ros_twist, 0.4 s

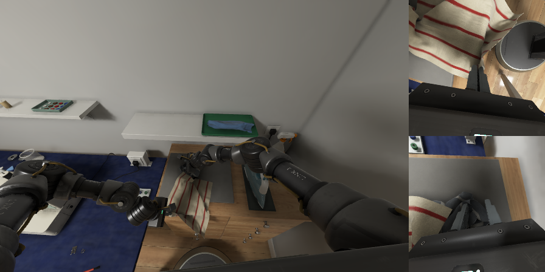R 623 68 900, 44 41 -80, 90 -13 42, 37. L 351 146 909, 21 -29 -93, -95 15 -26, 2. Base. Head -5 45. Camera 130 -7 1644, 70 -6 -71, -9 -100 0

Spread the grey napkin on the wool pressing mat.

right_twist: {linear: {x: -0.002, y: 0.000, z: -0.010}, angular: {x: 0.01, y: 0.01, z: 0.00}}
right_gripper: {position: 0.025}
left_twist: {linear: {x: -0.001, y: 0.000, z: 0.000}, angular: {x: 0.00, y: 0.00, z: 0.00}}
left_gripper: {position: 0.003}
cmd_vel: {linear: {x: 0.000, y: 0.000}, angular: {z: 0.000}}
head: {pan: 0.00, tilt: 0.00}
